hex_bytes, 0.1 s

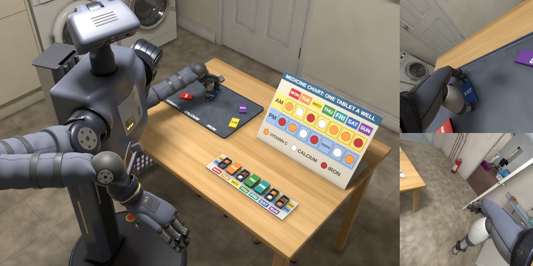R -90 846 594, 0 100 0, 95 0 -33, 96, tips 15 -12 123, 21 106 124, 4 106 125, -13 107 122, -28 104 102. L 55 1218 1625, 0 100 0, -48 0 -88, 54, tips 15 -12 124, 23 -81 125, 6 -81 125, -10 -40 60, -21 -39 54. Base. Camera 1236, 0 67 74, 100 0 0

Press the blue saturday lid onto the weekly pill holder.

8008008008008008000008008008008008008008008008008008008008008008007FF8017D18008008009808008008008008008008008008008008008007FC7F37E7800800800
